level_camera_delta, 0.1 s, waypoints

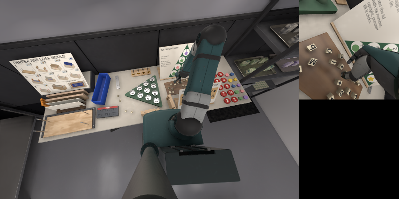R 285 834 535, 34 93 -15, -28 25 93, 21, tips 15 22 125, 15 71 125, 7 44 74. Base. Head -3 68. Camera 893, 0 93 37, 100 0 0

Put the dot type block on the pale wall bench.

R500515500500500500492t500505499i500497499m500500499 B500500500 E496497
